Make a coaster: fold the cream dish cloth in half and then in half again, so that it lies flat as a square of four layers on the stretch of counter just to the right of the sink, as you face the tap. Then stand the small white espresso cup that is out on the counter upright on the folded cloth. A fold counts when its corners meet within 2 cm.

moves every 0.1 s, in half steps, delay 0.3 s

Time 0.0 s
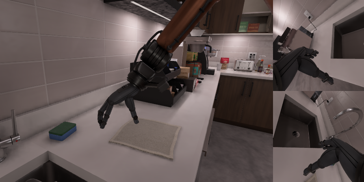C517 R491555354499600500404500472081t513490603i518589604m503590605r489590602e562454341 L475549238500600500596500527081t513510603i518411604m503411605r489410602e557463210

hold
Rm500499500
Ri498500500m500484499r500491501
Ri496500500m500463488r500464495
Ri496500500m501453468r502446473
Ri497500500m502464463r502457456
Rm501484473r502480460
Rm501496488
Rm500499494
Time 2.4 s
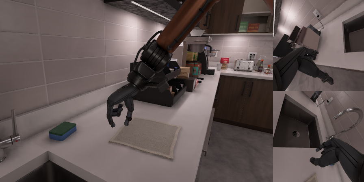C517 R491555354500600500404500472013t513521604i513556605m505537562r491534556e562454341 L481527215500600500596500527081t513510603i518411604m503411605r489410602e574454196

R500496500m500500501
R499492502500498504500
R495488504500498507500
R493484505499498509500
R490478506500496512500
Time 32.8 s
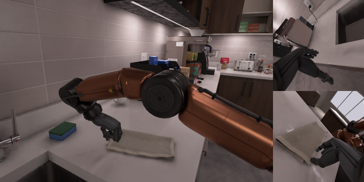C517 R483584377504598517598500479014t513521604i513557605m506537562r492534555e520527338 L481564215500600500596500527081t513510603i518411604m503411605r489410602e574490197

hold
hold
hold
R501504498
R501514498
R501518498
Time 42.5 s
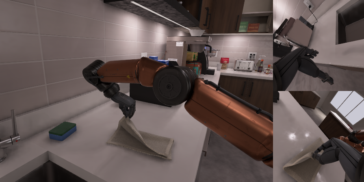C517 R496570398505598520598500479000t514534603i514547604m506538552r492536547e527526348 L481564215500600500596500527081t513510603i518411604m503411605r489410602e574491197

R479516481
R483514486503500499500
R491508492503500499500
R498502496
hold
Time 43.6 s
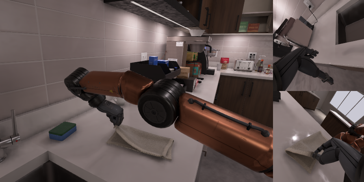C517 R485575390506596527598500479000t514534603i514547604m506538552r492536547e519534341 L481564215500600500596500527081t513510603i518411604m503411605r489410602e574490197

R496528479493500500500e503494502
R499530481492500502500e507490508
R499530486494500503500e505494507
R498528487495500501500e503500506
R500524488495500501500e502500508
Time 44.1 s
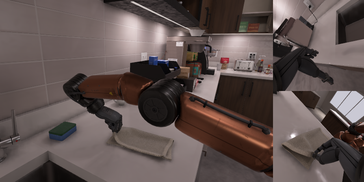C517 R484580387506597523598499479000t514534603i514547604m506538552r492536547e519533341 L481564215500600500596500527081t513510603i518411604m503411605r489410602e574490197

R501516491
R500508496497500501500
hold
hold
hold
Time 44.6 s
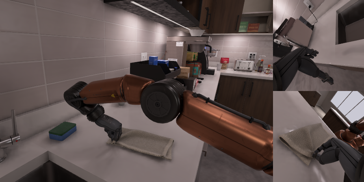C517 R483587383504598518598500479000t514534603i514547604m506538552r492536547e521533342 L481564215500600500596500527081t513510603i518411604m503411605r489410602e574491197

Rt504531480i507468478m500500501
Rt501516493i503482491m500499504r500499503
Rt499495501i500503500m499499507r500498506
Rt498487502i498511501m499499508r500499506
Rt498486502i498512501m500500506r500499505
Rt499489501m500499503r500499504
Rt500496500i500503500m500500502r500499502
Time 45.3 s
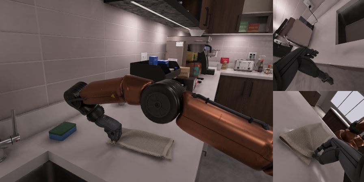C517 R483588383504598517598500479000t514533603i515547604m506537555r492536548e521533342 L481564215500600500596500527081t513510603i518411604m503411605r489410602e574491197

Rm500500501
R496498502t500501500i500499500
R493498505
R492496507
R494490503
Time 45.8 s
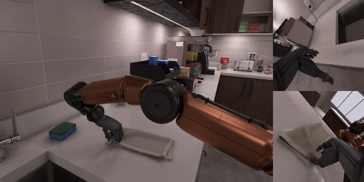C517 R483588383504598517598500479015t513520604i513558605m505536562r492534555e521533342 L481564215500600500596500527081t513510603i518411604m503411605r489410602e574491197

R500478500
R505464496
R509456492e505462484
R516456488e512446484
R520462489e520444493
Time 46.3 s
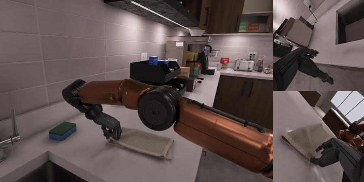C517 R482585384504598517598500479014t513521605i513558605m505536563r492534555e519537343 L481564215500600500596500527081t513510603i518411604m503411605r489410602e574491197

R519470490e520454498
R511480493e514472499
hold
hold
R502500501
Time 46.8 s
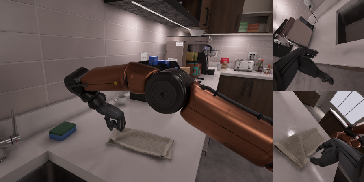C517 R486575381504598517598500479014t513521605i513558605m505536563r492534555e523525340 L482564215500600500596500527081t513510603i518411604m503411605r489410602e574491197

hold
hold
R511500497498488499500
R523502492497474498500
R529500489497468498500
R529500489497466498500
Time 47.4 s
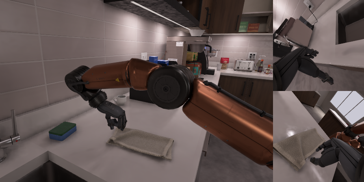C517 R486574381504598517598500479014t513521605i513558605m505536563r492534555e524523340 L481564215500600500596500527081t513510603i518411604m503411605r489410602e574491197

R529502489497464498500
R530504488495464497500
R530502488495464497500
R529502489495464497500
R529502489497466498500
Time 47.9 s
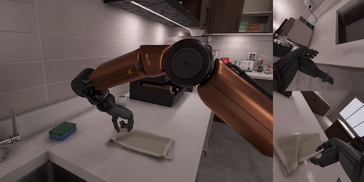C517 R493574379501599515600498508014t513521605i513558605m505536563r492534555e533509337 L481564215500600500596500527081t513510603i518411604m503411605r489410602e574491197

R529502489496466500500
R529502489495464497500
R531502490495464497500
R529502489495466497500
R529502489497466498500
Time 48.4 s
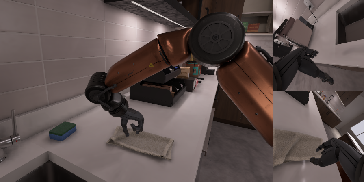C517 R501575375499599510591497541014t513521605i513558605m505536563r492534555e544498336 L481564215500600500596500527081t513510603i518411604m503411605r489410602e574491197

R529502489497464498500
R529502489495464497500
R529502489495466497500
R529502489495466497500
R529502489495464497500
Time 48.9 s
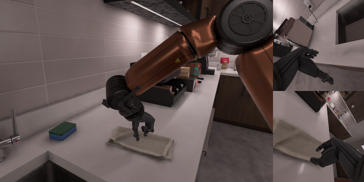C517 R509576373499600507574497567014t513521605i513558605m505536563r492534555e555491335 L481564215500600500596500527081t513510603i518411604m503411605r489410602e574491197

R529502489496466500500
R526502492496472500500
R519500495497478498500
R511500497498488499500
R504500498500496500500
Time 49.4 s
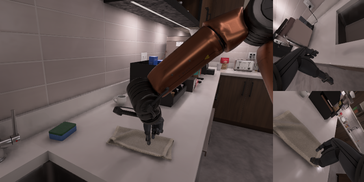C517 R517577369500600502548498588014t513521605i513558605m505536563r492534555e568486334 L481564215500600500596500527081t513510603i518411604m503411605r489410602e574491197

hold
hold
R512508495t500497500i500503500
R525516489
R527522486
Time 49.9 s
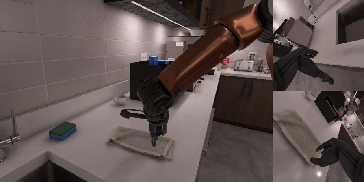C517 R520577368500600500535500594014t513521605i513558605m505536563r492534555e572484333 L481564215500600500596500527081t513510603i518411604m503411605r489410602e574491197

R523526488
R516528493
R506528497
R503524499
R503520499
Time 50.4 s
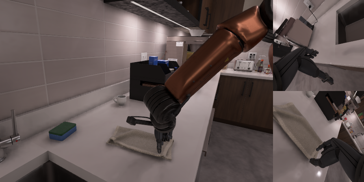C517 R525582366500600500535500594018t512518605i513561605m505536563r492534555e573484333 L482564215500600500596500527081t513510603i518411604m503411605r489410602e574491197

R503512499
R500504500
hold
hold
hold
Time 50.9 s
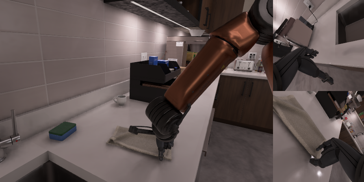C517 R526588365500600500535500594018t512518605i513561605m505536563r492534555e569485334 L481564215500600500596500527081t513510603i518411604m503411605r489410602e574491197

Rt500506500i499495500
hold
Rt500506500i500495500
Rt500505500i500494500
Rt500504500i501494500
Rt500505500i501494500
Rt500505500i501494500
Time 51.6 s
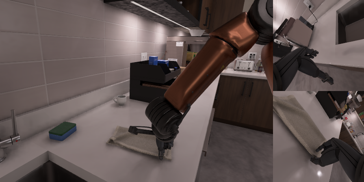C517 R526588365500600500535500594012t512523605i512557605m505536563r492534555e569485334 L481564215500600500596500527081t513510603i518411604m503411605r489410602e574491197

Rt500505500i500494500
Rt500505500i500494500
Rt500505500i501494500
Rt500506500i501493499
Rt500507500i501492498
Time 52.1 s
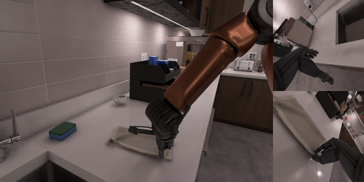C517 R526588365500600500535500594001t513529605i513549606m505536563r492534555e569485334 L481564215500600500596500527081t513510603i518411604m503411605r489410602e574491197

Rt501511496i502488496
Rt503528487i506472486m500500498r500500498
Rt506543474i510460471m500500497
Rt507547469i511458466r500500497
Rm500500497
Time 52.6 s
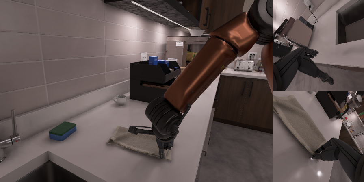C517 R526588365500600500535500594000t512532606i514546606m505536563r492534555e569485334 L481564215500600500596500527081t513510603i518411604m503411605r489410602e574491197

Rm500500497r500500498
Rr500500498
Ri511457465m500500497r500500498
Rr500500498
Rm500500497r500500498
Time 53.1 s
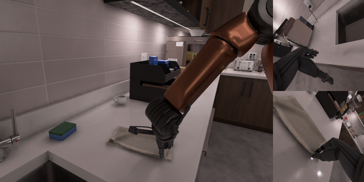C517 R526588365500600500535500594000t513534606i514545606m505537558r492534552e569485334 L481564215500600500596500527081t513510603i518411604m503411605r489410602e574491197

R501500503r500501498
Rm500500498
Rm500501498r500501499
Rr500501499
hold
Rr500501499
hold
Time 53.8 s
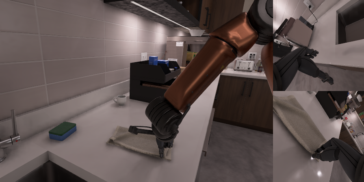C517 R526588365500600500535500594000t513534606i514545606m505537553r492535548e569485334 L481564215500600500596500527081t513510603i518411604m503411605r489410602e574491197

hold
R504486505i511456465
R509472512
R513466514
R513466514
R513466517
R513470517
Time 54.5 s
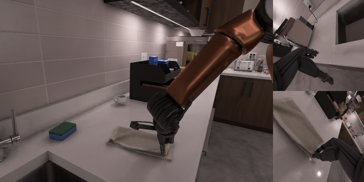C517 R528584367500600500535500594000t513534605i514545606m505538552r492536547e572484334 L481564215500600500596500527081t513510603i518411604m503411605r489410602e574491197

R514474515
R512480511
R506488506
R501496503
hold
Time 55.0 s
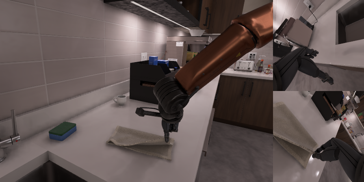C517 R531576371500600500535500594000t513534605i514545606m505538552r492536547e581483332 L481564215500600500596500527081t513510603i518411604m503411605r489410602e574491197

hold
Ri511456465
R501502498
R501512491
R500522484
R499526481
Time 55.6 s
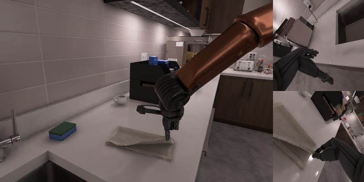C517 R531576372500600500535500594000t513534605i514545606m505538552r492536547e583483332 L481564215500600500596500527081t513510603i518411604m503411605r489410602e574491197

R501528482
R502528485
R503526488
R503524490
R502520492
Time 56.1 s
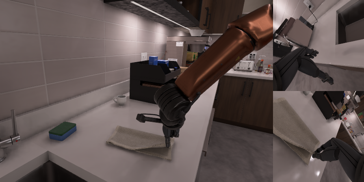C517 R532581368500600500535500594000t513534605i514545606m505538552r492536547e579483333 L481564215500600500596500527081t513510603i518411604m503411605r489410602e574491197

R500512496
Ri511456465
hold
hold
Rt506541473i510459469m500500501
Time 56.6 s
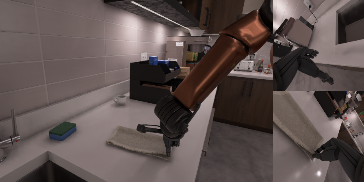C517 R532587366500600500535500594000t513534605i514545606m505538552r492536547e574484333 L481564215500600500596500527081t513510603i518411604m503411605r489410602e574491197

Rt503525487i505474485m500499504r500499503
Rt501500497i501499497m500500506r500497506
Rt500490499i499510499m500499508r500499505
Rt500489499i499511499r500499505
Rt500488500i498511500r500500504
Rt500495500i499504500m500500502
Rt500499500
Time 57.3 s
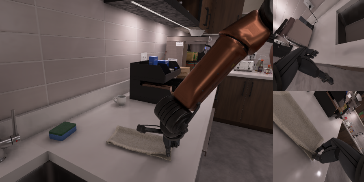C517 R532587366500600500535500594000t513531604i514548605m505537559r492534552e574484334 L481564215500600500596500527081t513510603i518411604m503411605r489410602e574491197

R501492498t500502500
R499474495
R494458494
R490448497
R485444510
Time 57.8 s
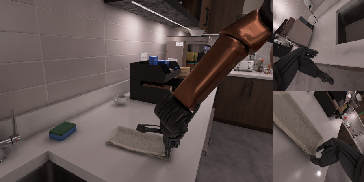C517 R532587366500600500535500594012t513522604i513557605m506536563r492534556e575484333 L481564215500600500596500527081t513510603i518411604m503411605r489410602e574491197

R477446528
R471448541
R468450546
R473456542
R480468530
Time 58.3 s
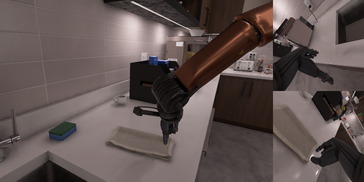C517 R529574366500600500535500594011t513523604i513556605m506536563r492534556e582483332 L482564215500600500596500527081t513510603i518411604m503411605r489410602e574491197

R490482517
R496492507
hold
hold
R503506502500512500500t500498500i500501500
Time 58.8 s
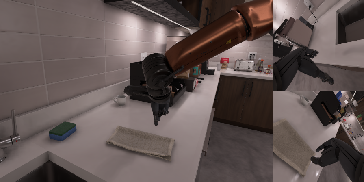C517 R522563377500600500535500594011t513523604i513556605m506536563r492534556e580483333 L481564215500600500596500527081t513510603i518411604m503411605r489410602e574491197

R508512502500526500500
R511516504500534500500
R511516504500536500500
R512516503500536500500
R512516503500536500500
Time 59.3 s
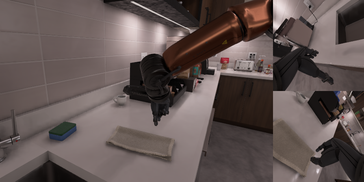C517 R523564377500600500544500590012t513522604i513557605m506536563r492534556e578483333 L481564215500600500596500527081t513510603i518411604m503411605r489410602e574491197

R513516505500536500500
R513516505501536498500
R511516504501536498500
R512516503500536500500
R512516503502536501500
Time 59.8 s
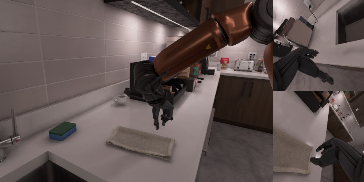C517 R526569378500600500572500570013t513521604i513557605m506536563r492534556e570485335 L481564215500600500596500527081t513510603i518411604m503411605r489410602e574491197

R513516505502536501500
R511516504500536500500
R511516504500536500500
R512516503500536500500
R511516504500536500500
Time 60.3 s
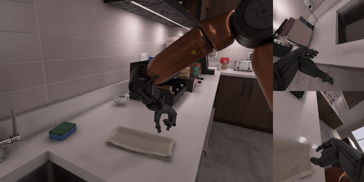C517 R529574380500600501591500541013t513521604i513557605m506536563r492534556e564488337 L481564215500600500596500527081t513510603i518411604m503411605r489410602e574491197

R510516503500536500500
R508518502500536500500
R506518501500536500500
R504518500500536500500
R502520501500536500500
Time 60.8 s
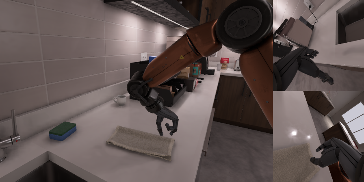C517 R532578381500600500599500511013t513521604i513557605m505536563r492534556e558492339 L481564215500600500596500527081t513510603i518411604m503411605r489410602e574491197

R502520501500536500500
R502516501500528500500
R500510500500520500500
R500504500500512500500
hold
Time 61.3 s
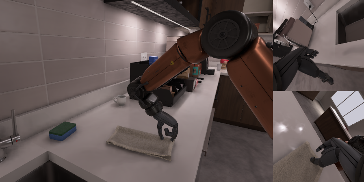C517 R533584381501600500596499473013t513521604i513557605m505536563r492534556e553496343 L481564215500600500596500527081t513510603i518411604m503411605r489410602e574491197

hold
R501502498
R501510498
R500520500
R500522500
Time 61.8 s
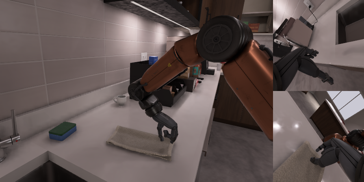C517 R533585381501600500593499463013t513521604i513557605m505536563r492534556e552497344 L481564215500600500596500527081t513510603i518411604m503411605r489410602e574491197

R500518500
R500512500
R502508501i500500501
Rt500505500i500497500m500500499r500500499
Rt501512498i501490498m500500498r500500498
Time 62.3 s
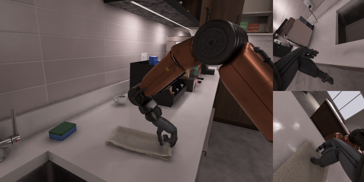C517 R533590381501600500593499463013t513521604i513557605m505536563r492534556e550499345 L481564215500600500596500527081t513510603i518411604m503411605r489410602e574491197

R500506500500500500500t501517496i502486496m500500497r500500497
Rt501511497i501491497m500500497
Rt500504499i500497499m500500497r500500498
Rt500500501i500500501m500500497r500500498
Rt500502500i500498500r500500498
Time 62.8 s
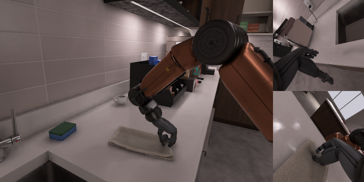C517 R533590381500600500593500463000t513531603i514549603m506536560r492534553e550499345 L482564215500600500596500527081t513510603i518411604m503411605r489410602e574491197

Rt502515494i503485494m500500498r500501498
Rt504529484i506472484
Rt505534478i507468478m500500498r500501498
Rm500500498
Rt505533478i507468478r500501498
R499504502t505534478m500501498
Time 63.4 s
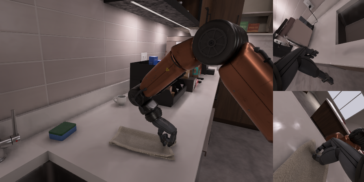C517 R533590381500600500593500463000t513533602i514547603m506537556r492535550e550499345 L481564215500600500596500527081t513510603i518411604m503411605r489410602e574491197

Rr500501498
Ri507467478
Ri508466477
R497504501
hold
Rt506534478
hold
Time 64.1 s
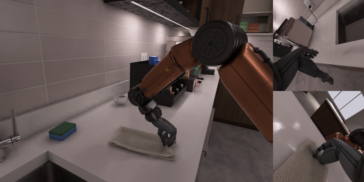C517 R533590381500600500593500463000t513534602i514548604m506538553r492536547e550499345 L482564215500600500596500527081t513510603i518411604m503411605r489410602e574491197

hold
R494488503
R487470506m500500499
R483454506
R483444506t506534477
R485452505
R490468506
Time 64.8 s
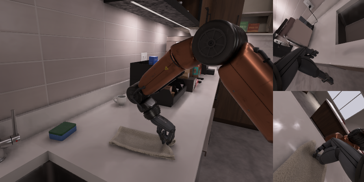C517 R531587382501600500593500463000t513534603i514548604m506538553r492536547e550499344 L481564215500600500596500527081t513510603i518411604m503411605r489410602e574491197

R494484503
hold
hold
hold
hold
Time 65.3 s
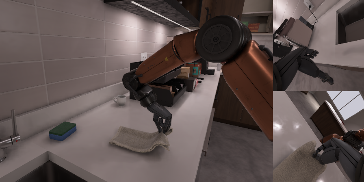C517 R528577383500600500593500463000t513534603i514548604m506538552r492536547e551498343 L481564215500600500596500527081t513510603i518411604m503411605r489410602e574491197

hold
R488482505500492507500
R473464510504482514500
R464454514503476518500
R457454519504472521500
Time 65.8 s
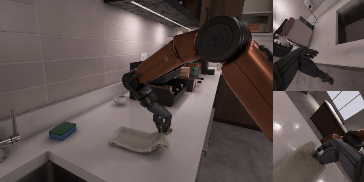C517 R528577383500600500593500463000t513534603i514548604m506538552r492536547e551498343 L481564215500600500596500527081t513510603i518411604m503411605r489410602e574491197

R445466523505470519500
R437482526504470514500t505535477
R431504527503472499500
R426524529502472485500
R429538526500472479500
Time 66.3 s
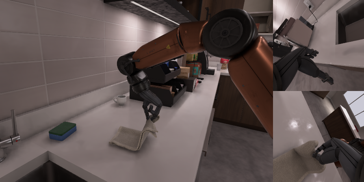C517 R515566388483599502598517489000t514534603i514548604m506538552r492536547e553495342 L482564215500600500596500527081t513510603i518411604m503411605r489410602e574491197

R439542522502474480500i508465476
R456536516502480485500
R471526511501486491500
R484514507500492496500
hold
